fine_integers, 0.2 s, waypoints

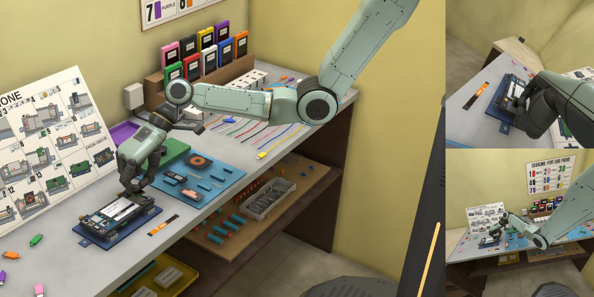R 537 431 50, 3 19 -98, 16 97 19, 0, tips 20 44 129, 25 66 132, 8 54 76, -14 51 67. Camera -282 1248 874, 48 -70 -52, -82 -57 1
53651,43088,5015,2575,31015,2951,0,2021,4436,12916,2460,6553,13153,844,5438,7572,-1352,5114,6707

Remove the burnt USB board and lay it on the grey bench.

51354,46374,5015,2630,31049,3024,0,2510,6237,11812,2877,4938,12066,846,5399,7593,-1350,5117,6698
